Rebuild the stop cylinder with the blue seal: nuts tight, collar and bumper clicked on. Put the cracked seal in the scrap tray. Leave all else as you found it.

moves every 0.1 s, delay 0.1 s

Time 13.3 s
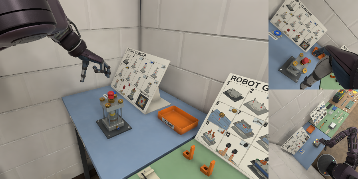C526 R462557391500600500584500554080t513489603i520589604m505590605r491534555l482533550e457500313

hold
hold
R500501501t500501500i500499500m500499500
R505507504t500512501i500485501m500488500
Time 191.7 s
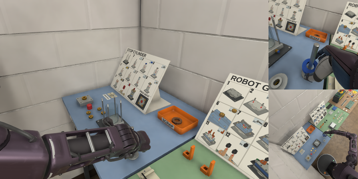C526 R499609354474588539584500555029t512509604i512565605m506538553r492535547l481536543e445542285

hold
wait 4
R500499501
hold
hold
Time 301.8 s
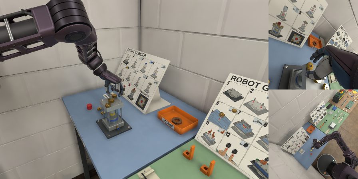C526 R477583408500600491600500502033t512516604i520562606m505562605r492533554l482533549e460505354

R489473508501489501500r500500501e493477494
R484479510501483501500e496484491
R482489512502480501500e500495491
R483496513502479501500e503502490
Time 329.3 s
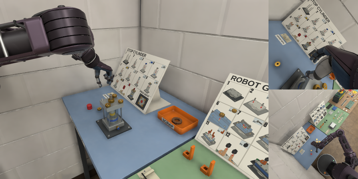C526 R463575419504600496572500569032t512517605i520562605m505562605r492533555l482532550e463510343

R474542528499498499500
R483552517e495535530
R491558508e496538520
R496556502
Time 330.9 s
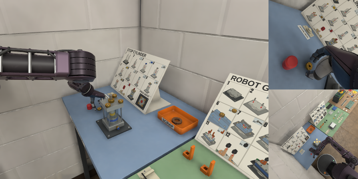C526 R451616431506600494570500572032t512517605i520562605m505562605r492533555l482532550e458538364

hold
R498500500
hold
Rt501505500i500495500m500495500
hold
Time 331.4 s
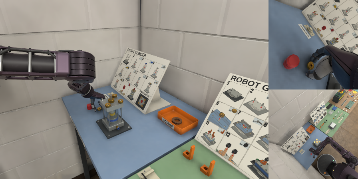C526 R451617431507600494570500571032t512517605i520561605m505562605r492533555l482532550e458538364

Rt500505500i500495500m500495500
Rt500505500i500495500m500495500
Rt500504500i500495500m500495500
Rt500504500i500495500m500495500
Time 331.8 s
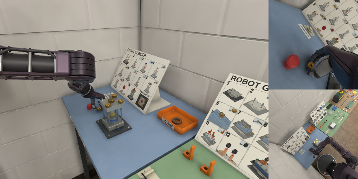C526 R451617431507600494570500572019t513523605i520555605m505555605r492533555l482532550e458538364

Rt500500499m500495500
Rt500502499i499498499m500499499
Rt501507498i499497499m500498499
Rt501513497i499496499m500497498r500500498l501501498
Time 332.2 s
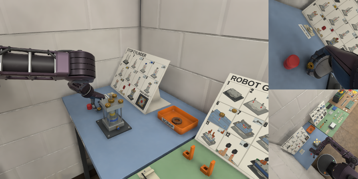C526 R451617431507600494570500572017t512523604i520552605m505552605r492533555l482532550e458538364

Rt501514496i499495498m500495498
Rt501512497i499494498r500500497
R499493500i499493498l500500498
R499482500r500500498
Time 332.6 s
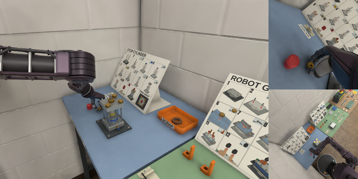C526 R451617431507600494570500572014t513525604i520553605m506552605r492534553l482533548e458538364

R500466501r500500498l500500498
R499452501e505466496
R499444500r500500498l500501498
R499441500
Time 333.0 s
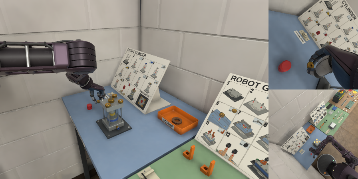C526 R451603431507600494570499572014t512525604i520553606m506552605r492533551l482533546e460531363

R501441495499498500500e502458487
R503443488499495500500r500501498l500501498e503458476
R508452477500490500500e505464460
R512466466500485500500
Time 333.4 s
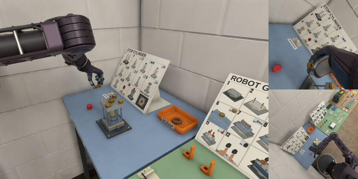C526 R452580428507600494567500575014t512525604i520553606m506552605r492534548l482535544e461514357

R516480458500481500500
R517491455499480501500r500501499
R517499456499480501500
R515504458500481500500e493502443
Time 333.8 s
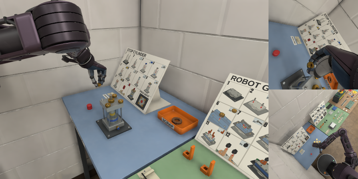C526 R459573412508600496546500589014t512525604i520553606m506552605r492535547l482535543e463508334

R511512467500485500500
R507519480500491500500
R502519493499496501500
R500512499
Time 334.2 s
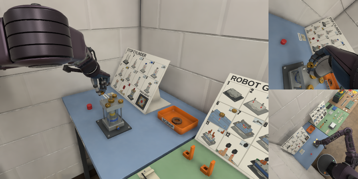C526 R464578400508600498529499596014t512525604i520553606m506552605r492535547l482535543e462511317

hold
hold
hold
R499500500500500499500
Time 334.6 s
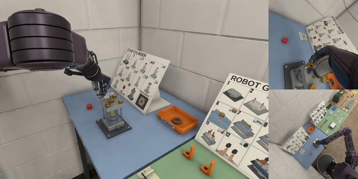C526 R464580400508600497529500596014t512525604i520553606m506552605r492535547l482535543e462512317

R500501501
R499503501
R499503501
R499503500
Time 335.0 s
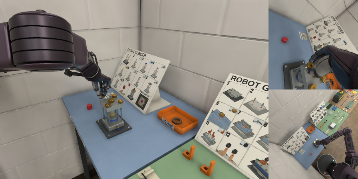C526 R464581400509600497529500596014t512525604i520553606m506552605r492535547l482535543e462513317

R500501501
hold
R498500502
R497500501
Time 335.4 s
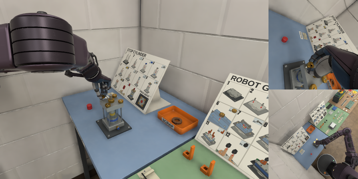C526 R464582400509600497529500596014t512525604i520553606m506552605r492535547l482535543e462513317

R497500500
R498500498
R499500498
R500500499
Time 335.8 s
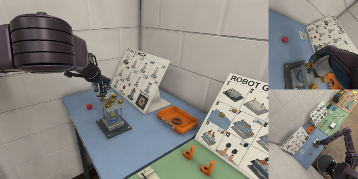C526 R464582400509600497529500596014t512525604i520553606m506552605r492535547l482535543e462514317

R501500501
hold
R499501501
R498502501
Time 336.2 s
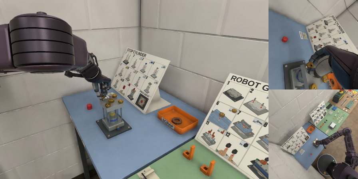C526 R464582400509600497529500596014t513525604i520553606m506552605r492535547l482535543e462514317

R498502501
R499501501
hold
hold
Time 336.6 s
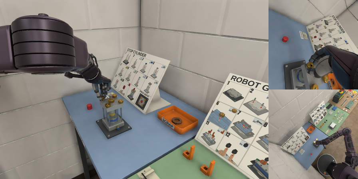C526 R464583400509600497529500596014t512525604i520553606m506552605r492535547l482535543e462514317

R499502501t501505499i499496499m499497499
R499503501t501500500i500499500m500499500
R499503501t500498500i500502500m500502500
R498502501t500496500i500504500m501505500
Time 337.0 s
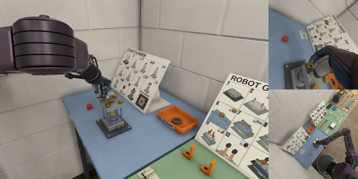C526 R464584400509600497529500596016t513524605i520553606m505552605r492535547l482535543e462515317

R492502502t499494500i500508500m500508500r500500501l500500501
R486502501i500506500r500499505l501498502
R483501495t500498500r500499504l500499503
R486500488l501498504
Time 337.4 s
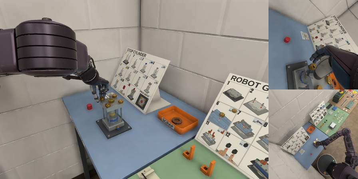C526 R461585400509600497529500596029t512518605i520560606m506560605r492534550l482534544e463516318

R499499486r500500502l500499505
R513498488m500497499
R523498490r500500502e496493489
R526498493m497488498r500500502e497492495
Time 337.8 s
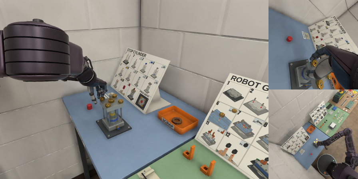C526 R461584397509600498528500596034t512519604i521561606m508570607r492534552l482533549e462516313

R523499509m497486497e503494513
R514500526i497490499r500500502e508498529
R500500530m500499500e508500530
R487501521i499499500m501503501e504501520
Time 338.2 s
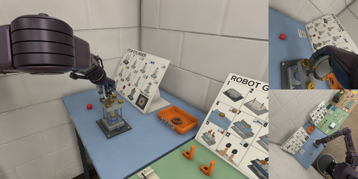C526 R469584401508600497529500596027t513519604i520560605m504556604r492534555l482533550e462514317

R479501510
R476501503t506503500i500501500
R474501488t512506501
R478500475t514509500m500501500
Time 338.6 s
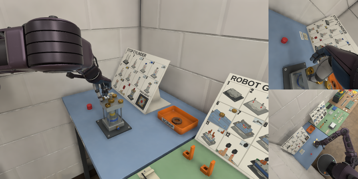C526 R462585404508600497528500596035t506512604i519560605m506559605r492534555l482533550e463515322

R496499473t505505500
R513498481t500501500
R524498489t498499500
R527499494t498499500m497490498
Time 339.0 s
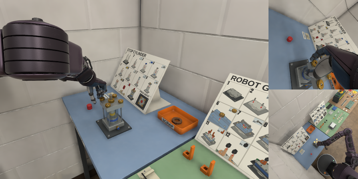C526 R461584396509600498528500596033t514519605i520561605m508571607r492534555l482533550e462516313

R524499509m497486498e503493513
R515500526i497490499m499493499e508495530
R500500530m500499500e508498531
R486501521i500499500m500502500e504501520
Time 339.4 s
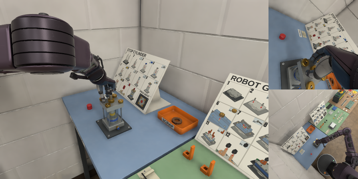C526 R469584401508600497529500596027t513519604i520560605m505557605r492534555l482533550e462514317

R479501510
R476501503
R475500488t511506500
R478499475t513510500
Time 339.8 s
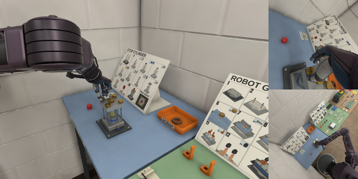C526 R462585404508600497528500596035t507512605i520560605m505560605r492534555l482533550e463514322

R496499473t505505500
R513498481t500501500
R524499489t498499500
R527499494t498499500m498489499
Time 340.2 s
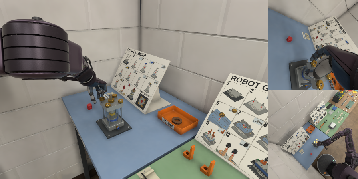C526 R461584396509600498528500596033t515520604i520560605m507571607r492534555l482533550e461516313

R523500509m499487498
R515500526i497491499e508496530
R500500530m500500499e508498531
R487500521i500499500m500502500e504499520
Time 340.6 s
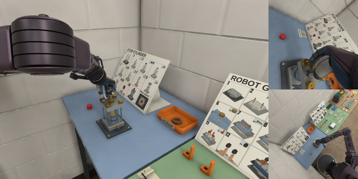C526 R469584401508600497529500596027t513519604i520560605m505557605r492534555l482533550e462514317

R479501510
R476501503i500501500
R474501488t512505501
R478500475t514509501
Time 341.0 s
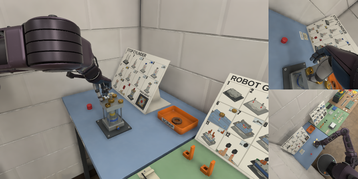C526 R462584404509600497528500596035t506512604i520560605m505559605r492534555l482533550e463514322

R495499473t506506500
R513498481t500501500
R524498489t497499500
R527499491m498490499
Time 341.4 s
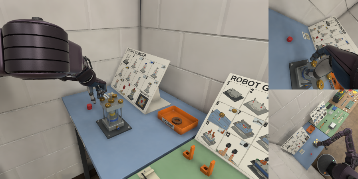C526 R461584396509600498528500596033t515520605i520561605m508571607r492534555l482533550e462516313

R520499492m498487498
R509500494i497490499
Ri498489499m499499500
Ri499488499m498498499
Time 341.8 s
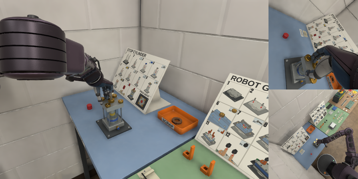C526 R467584395508600498528500596032t513519605i520567606m507561606r492534555l482533550e461515311

Ri500488498
Ri500488498
Rm498497499
Ri500489498
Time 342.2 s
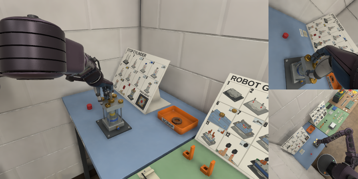C526 R467584395508600498528500596031t513519605i519563606m507561605r492534555l482533550e461515311

R503500510i501489498e504496513
R507500527i501489498e508494530
R502500532i501492498m497498500
R490501524i501501500m499500500
